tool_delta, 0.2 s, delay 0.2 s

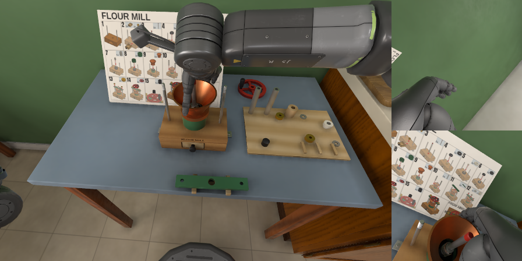R -11 324 372, -13 99 1, 24 3 97, 96, tips 15 -16 121, 22 113 121, 4 107 125, -12 106 122, -28 104 103. L -423 170 203, 0 -100 0, 20 0 -98, 96, tips 15 11 123, 21 -104 125, 4 -105 125, -12 -105 122, -28 -103 103. Base. Head 4 45. Camera 1291, 0 79 62, 100 1 0

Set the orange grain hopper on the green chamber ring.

R500500508500500500499t498510502i500490504m500494502r500497501l500500500 L500500500t500500500i500500500m500499500l500500501 B500500500
